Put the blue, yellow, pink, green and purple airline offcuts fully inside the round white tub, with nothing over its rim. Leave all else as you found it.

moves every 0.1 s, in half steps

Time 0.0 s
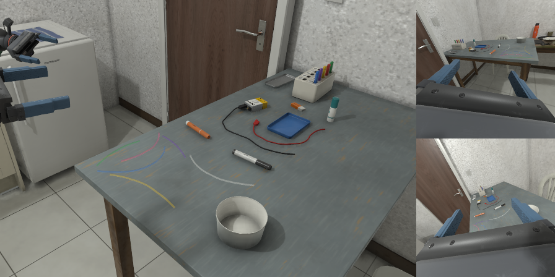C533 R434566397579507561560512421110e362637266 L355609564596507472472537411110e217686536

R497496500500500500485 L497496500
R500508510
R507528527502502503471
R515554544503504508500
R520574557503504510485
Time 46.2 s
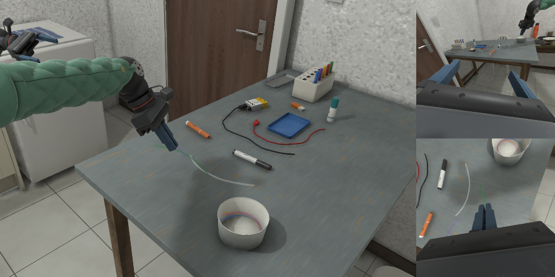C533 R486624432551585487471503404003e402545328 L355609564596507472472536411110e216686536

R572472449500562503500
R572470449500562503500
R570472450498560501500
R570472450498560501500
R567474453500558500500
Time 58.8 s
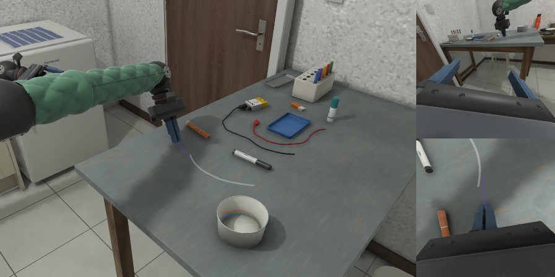C533 R482651481531587461422500437003e404577392 L356642564596507472471536411110e217718536

R539438411503506500500
R543446403501506502500
R548452397501506502500
R547456395501506502500
R547458395503506500500
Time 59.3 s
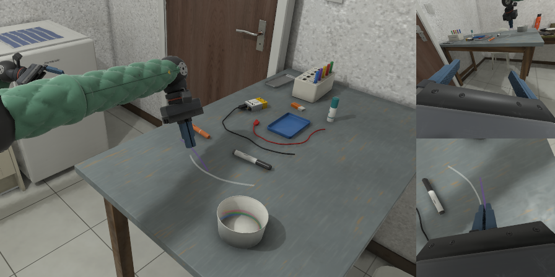C533 R495637453527588462419500442003e405573372 L355642564596507472471536411110e216718536

R547460395503506500500e507516452
R547462393501506502500
R547466393501506502500
R547466395503506500500
R547468395503506500500
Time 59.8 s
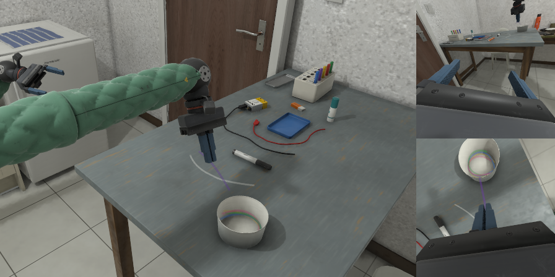C533 R509629424524590463415500447003e405575355 L355642564596507472471536411110e217718536

R543472403501504502500
R535476417501504502500
R525482439
R514488465
R504492485
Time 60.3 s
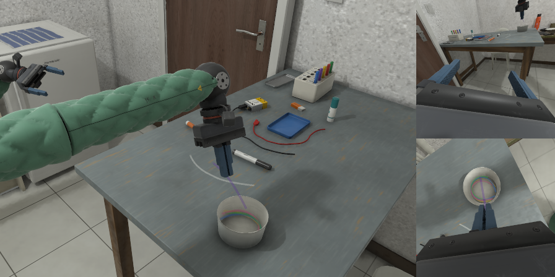C533 R517625407522590463414500449003e405576348 L355642564596507472471536411110e217718536

hold
hold
hold
hold
hold
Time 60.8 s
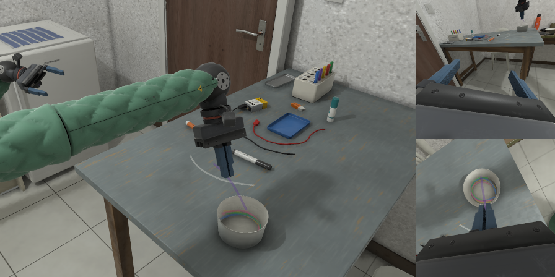C533 R517625407522590463414500449003e405576347 L356642564596507472471536411110e217718536

hold
hold
R494514495507502502500
R493532488512502506500
R501546477517500510500
R509550471520498510500
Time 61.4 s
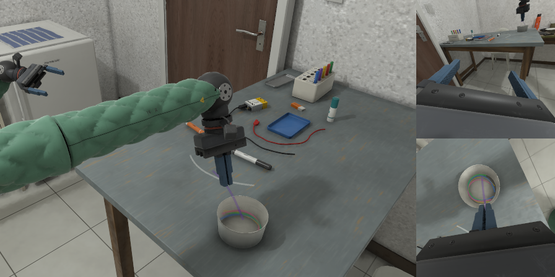C533 R517630406519593468414500449003e406580343 L355642564596507472471536411110e217718536

R524540472516490508500
R537526475511478504500
R538508487508468497500
R533502491507460490500
R523498498508460484500
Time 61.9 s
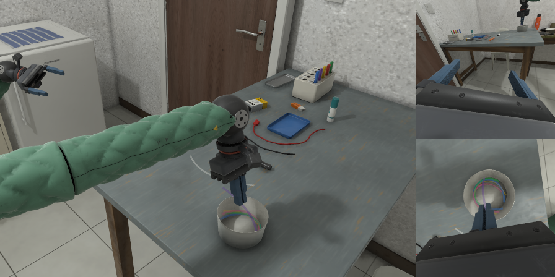C533 R526639400521596484428505431003e407586339 L356642564596507472471536411110e217718536

R516500501508460481500
R508504504508460481500
R505508506510458483500
R502508506511456484500e499540458
R499510506512456486500
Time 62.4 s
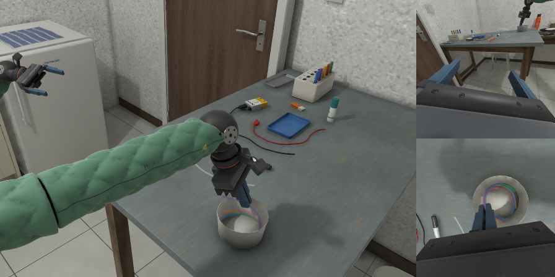C533 R529641401539592504461520410003e405593324 L355642564596507472472536411110e216718536

R495514504512456489500
R494514505512456489500e494516475
R494514505512454489500
R492512503511456492500
R491516502510458493500
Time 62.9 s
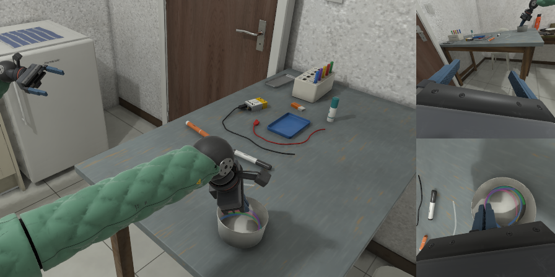C533 R529646402540587529502531405003e403600312 L355642564596507472471536411110e216718536

R491516502510462493500
R493510500508472494500e502506503
R494504499505482496500
hold
hold
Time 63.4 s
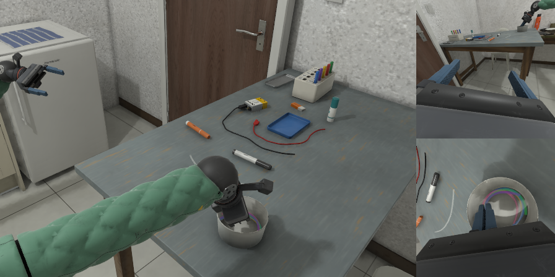C533 R528649403536583543524536410003e402603309 L355642564596507472471536411110e216718536

hold
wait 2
R494496499500500500532
hold
R497496500
R497496500
